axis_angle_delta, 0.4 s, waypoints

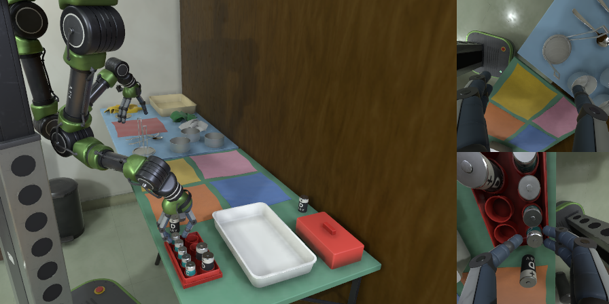R 166 -419 851, -3 4 -100, -90 43 5, 33, tips 0 -25 146, 12 24 146, -12 24 146. L 462 203 1026, 0 0 -100, 98 17 0, 126, tips 0 75 145, 12 -74 147, -12 -74 147. Base. Camera -408 -1111 1523, 70 60 -40, 66 -75 3

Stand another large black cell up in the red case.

right position: 0.2 0.3 3.2; rotation: 0.02 0.05 1.00 1.0; gripper: 4.2; thumb: 0.0 -0.5 0.0; index: 0.0 0.5 0.0; middle: 0.0 0.5 0.0
left position: 0.0 0.0 0.0; rotation: 1.00 -0.04 0.02 0.1
base: 0.0 0.0 0.0
